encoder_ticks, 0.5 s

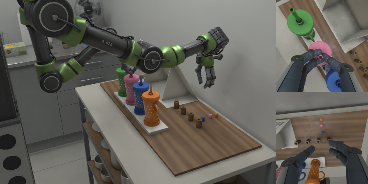R joints -6 53 45 40 -92 100, 744 -78 1114, 0 0 -100, 0 -100 0, 36, tips 0 -27 146, 12 26 147, -12 26 146. L joints 0 -3 129 13 -80 140, 510 226 1112, 24 22 -95, 80 -60 6, 0, tips 0 7 144, 12 -9 146, -12 -2 145. Torso joints 785. Base. Camera -38 -1155 1698, 35 83 -43, 91 -40 -4
1977,2647,2562,2500,1002,3185,36,0,-27,146,12,26,147,-12,26,146,2046,2012,3515,2192,1134,3643,0,0,7,144,12,-9,146,-12,-2,145,785,0,0,2048

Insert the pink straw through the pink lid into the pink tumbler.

1973,2654,2554,2467,1117,3329,36,0,-27,146,12,26,147,-12,26,146,2044,2012,3514,2182,1138,3655,18,0,20,145,12,-20,146,-12,-18,146,785,0,0,2048
